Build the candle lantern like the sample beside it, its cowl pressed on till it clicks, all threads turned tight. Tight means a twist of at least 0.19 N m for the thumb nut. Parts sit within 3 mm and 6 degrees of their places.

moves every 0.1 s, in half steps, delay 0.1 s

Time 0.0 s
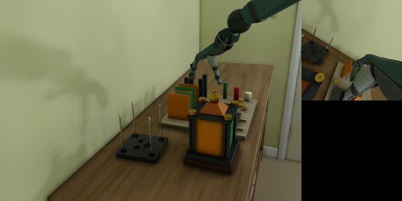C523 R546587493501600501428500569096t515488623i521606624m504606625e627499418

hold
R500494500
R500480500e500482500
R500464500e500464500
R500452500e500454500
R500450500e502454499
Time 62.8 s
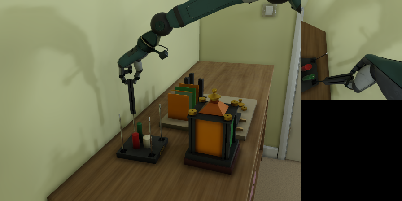C523 R477587491495596528401499489006t516532624i515562625m507545562e590513462

R500548503477530500500
R500546503477530500500
R500544503478528501500
R500544503480528503500
R500542503480528503500
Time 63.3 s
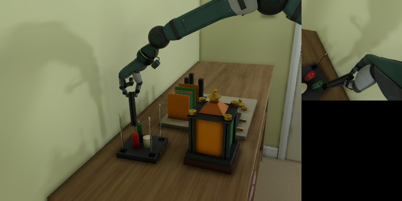C523 R477600491501600508401499516006t515532624i515562625m507545562e586520464

R500542503481528505500
R500538503485520504500
R501534502492512503500
R500524500
R500516500
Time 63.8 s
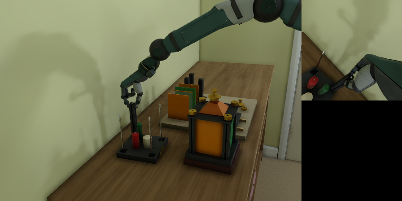C523 R477610491498600496406500533006t515532624i515562625m507545562e585524465

R500508500500500500500
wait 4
Rt501505499i501494498
Rt500499500i500499500
Rt500498500i500502500
Rt500496500i500504500
Rt500495500i500507500m500500502
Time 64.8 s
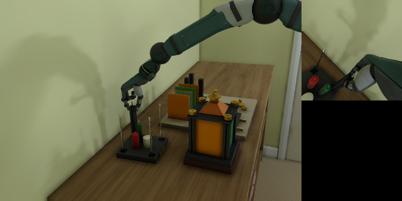C523 R477612492498600496406499533009t515530624i515563625m507545562e585525465

Rt500494500i500506500m500497504
Rm500498508
Rm500498508
R500494500m500500506
R500486500m500500502
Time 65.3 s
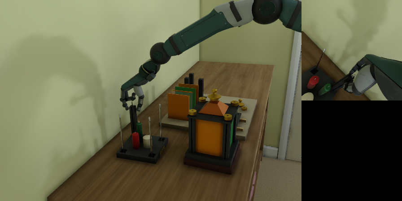C523 R477612491498600496406500533017t515524624i515570625m507542571e585525465

R500476500m500501502
R500472500
R504464502t501498500i500502500
R512454509502500499500m500501501
R529456528503500498500
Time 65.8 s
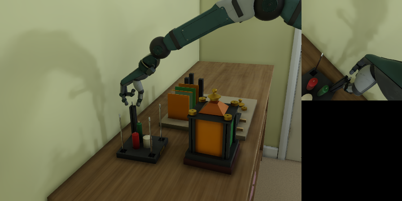C523 R477604492498600496406499534019t515523624i515571625m507543573e587520465

R554476552508500497500
R572494568509500496500
R579500573509500496500
R579502573509500496500
R579502573511500494500
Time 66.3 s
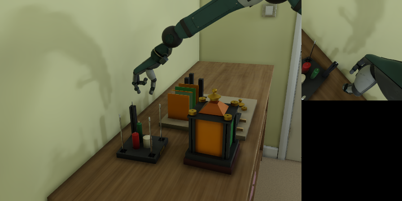C523 R493600507501600503406500534021t515522624i515572625m507544574e596508470

R580502575511500494500
R581502577509502496500
R581502577509502496500
R578500576511502494500
R578500576511502494500
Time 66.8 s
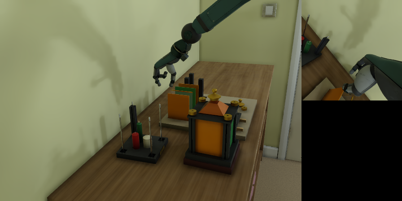C523 R514601526505599512406500535021t515522624i515572625m507544574e606501477

R581502577510504497500
R581504577510504497500
R581502577509504496500
R580502575509504496500
R580500575509506496500
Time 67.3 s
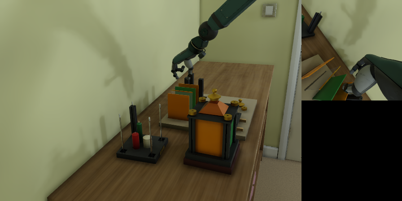C523 R534601546509597521408500538021t515522624i515572625m507544574e614497483

R580500575509506496500
R577502575511506494500
R563510560508504494500
R542522538505502496500
R521524521
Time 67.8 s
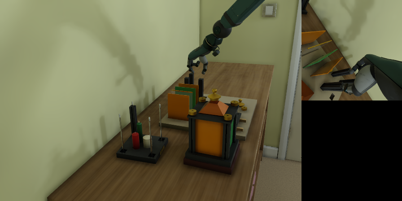C523 R552602564514595528409500542021t515522624i515572625m507544574e620497489

R509514508
hold
R503500500500500500500
hold
hold
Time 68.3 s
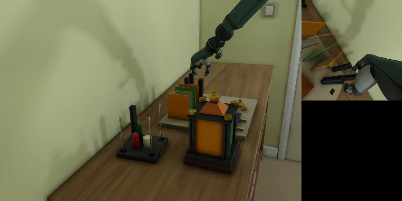C523 R554605565514595529410501543021t515522624i515572625m507544574e620498490

hold
hold
R498514501501502502500
R500526503
R501532502
R500526500
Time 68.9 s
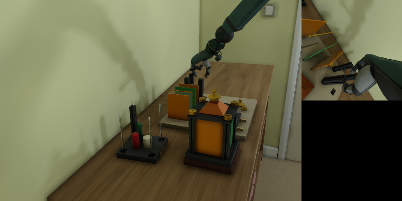C523 R554608566514595529410500543021t515522624i515572625m507544574e619500491

R500524497
R499520498
R500512500
hold
hold
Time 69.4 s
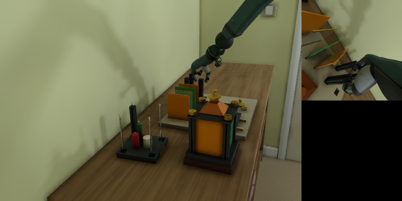C523 R554613566514595529410500543021t515522624i515572625m507544574e617502493

R500500500t500505500i500496500
Rt500511500i500490500
Ri500490500
Rt499510500i500489500
Rt499500500i500499500
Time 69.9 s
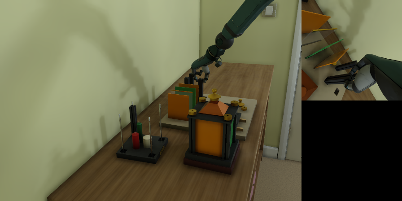C523 R554613566514595529410500543007t515531624i515563626m507544574e617502493

Rt501504498i501495498m500500499
Rt502509497i502491496m500500497
Rt502511496i502490496
Rt501512497i502490497m500500497
Ri501490497m500500497
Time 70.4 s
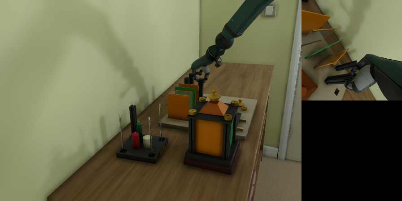C523 R554614566514595529410500543006t516532623i516561624m507544571e617502493

Rm500500497
Rm500500497
hold
R500496500t501510497m500500497
R500472500
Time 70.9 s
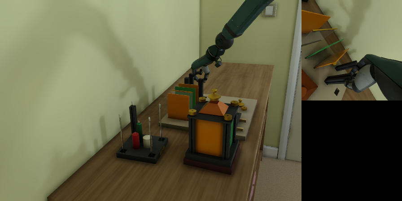C523 R554613566514595529410500543006t516532624i515562625m507544567e617502493

R499444498
R499422498m500500497
R500412497
R495410494500500500500
R489410486500498500500
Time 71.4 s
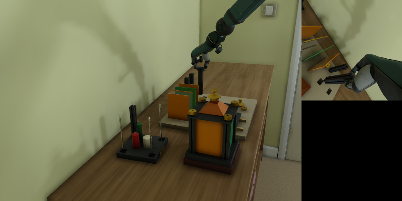C523 R554594565513595529410499543006t516532624i515562625m507544563e623493486

R478416474500494500500
R465426461500490500500
R451442442500486500500
R438458429500484500500
R431474419500482500500
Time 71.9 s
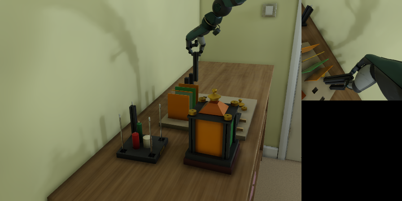C523 R543577553510595531406499534006t516532624i515562625m507544563e625487477

R429486416499480498500
R426490416500480500500
R426490416500482500500
R427490415498482501500
R427490415500482500500
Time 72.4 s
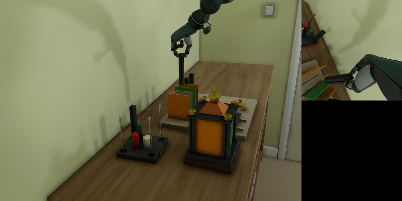C523 R525574532505595532401500517006t516532624i515562625m507544563e619487470

R426490413500480500500
R426492413500480500500
R427492415500482500500
R427490415498482501500
R427490415498482501500t500510497m500501500
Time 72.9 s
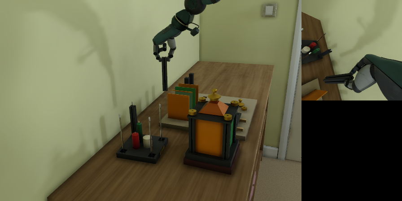C523 R506571510500595532400500500006t516532624i515562625m507544563e611490464

R427490415501482502500
R427490415501484502500
R427490415498484501500
R427490415500484500500
R427490415500484500500
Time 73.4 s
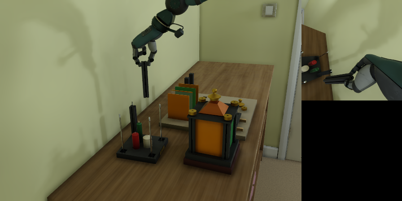C523 R487569488495595532401500485006t516532624i515562625m507545563e601498459

R431490417498486501500
R436492423500488503500
R443492432501488502500
R453494445501490502500
R466498458500494500500
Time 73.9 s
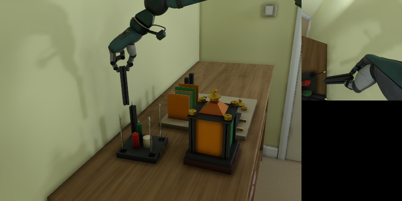C523 R471567470491595531404500473006t516532624i515562625m507545563e590510453

R477504470500496500500
R487514483
R493520490
R498514497
R499504498501500502500
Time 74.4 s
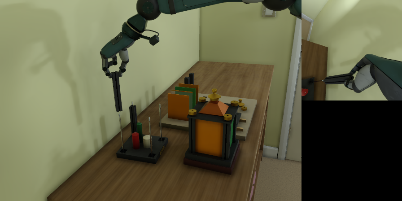C523 R467570465491595531404500471006t516532624i515562625m507545563e587514452

hold
R500498500500500500500
R500498500
hold
hold
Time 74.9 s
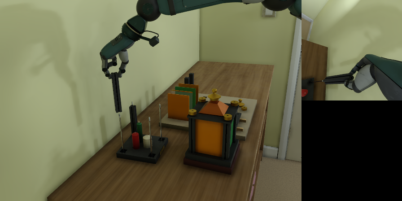C523 R467570465490595531404500471006t516532624i515562625m507545563e587514452

hold
hold
R500502500
R502506499
R503508500
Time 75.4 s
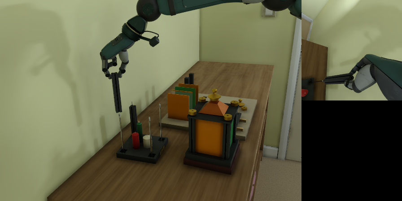C523 R468571465490595531404500471006t516532624i515562625m507545563e587514452

R503508500498502501500
R500508500
R500510500
R500510500
R502510499
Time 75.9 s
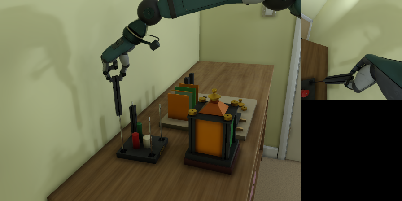C523 R468574465490595530404499472006t516532624i515562625m507545563e587514452

R500510500
R500510500
R500508500
hold
hold
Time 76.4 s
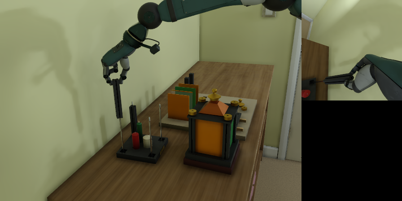C523 R468576465490595530404499472006t516532624i515562625m507545563e587515452

hold
R500522500496504498500
R498542501492510496500
R498552504485518497500
R496548505480524497500
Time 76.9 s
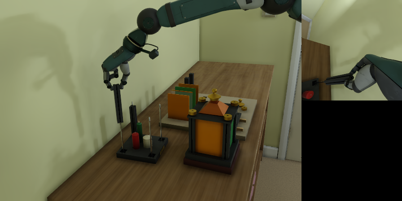C523 R468583465494597525402500479006t516532624i515562625m507545563e585518452

R499546506478528497500
R498546504478530497500
R501548504476532498500
R501546504477532500500
R501544504478530501500
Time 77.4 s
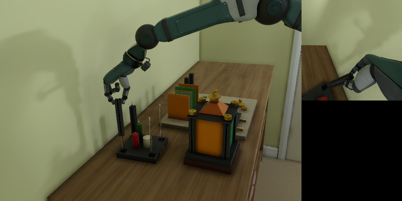C523 R468596466501600505400500507006t515532624i515562625m507545563e582525454

R501544504480530503500
R502546503478530504500
R502542503479528506500
R501538504485522504500
R500534503491512502500
